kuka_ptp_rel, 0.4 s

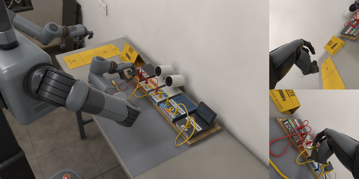R joints 43 30 -73 101 -14 -99 72, 573 -72 98, 32 -48 -82, 93 -2 37, 1, tips 15 33 108, 25 55 109, 6 45 63, -14 43 56. L joints 42 103 -77 130 -28 -35 105, 544 282 195, 56 14 -82, -80 34 -49, 12, tips 18 -26 107, 26 -66 109, 6 -44 75, -13 -41 66. Torso joints 726. Base. Camera -178 -808 927, 54 53 -65, 70 -71 1

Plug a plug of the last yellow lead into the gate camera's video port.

R: PTP_REL {A1 5.23, A2 7.88, A3 -6.12, A4 -3.02, A5 -2.69, A6 7.77, A7 -11.08}
R: GRIP(0.1)
L: PTP_REL {A1 -0.05, A2 0.00, A3 0.00, A4 -0.07, A5 -0.15, A6 0.04, A7 0.14}
